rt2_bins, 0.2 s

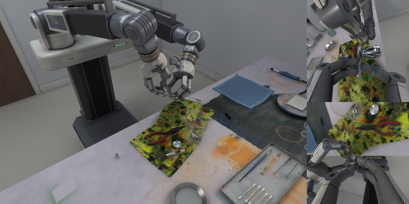R 692 -4 150, -7 30 -95, -9 -95 -30, 0, tips 0 -5 145, 12 6 147, -12 4 146. L 718 34 102, 32 -73 -60, -91 -6 -42, 4, tips 0 14 130, 12 -7 131, -12 -7 131. Camera 1149 -351 543, -65 44 -62, 59 81 -3

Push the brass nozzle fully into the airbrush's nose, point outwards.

0 128 129 127 128 128 128 254 128 128 128 128 128 128 128 128 128 128 128 128 128 128 128 255 128 128 128 128 128 128 128 128 128
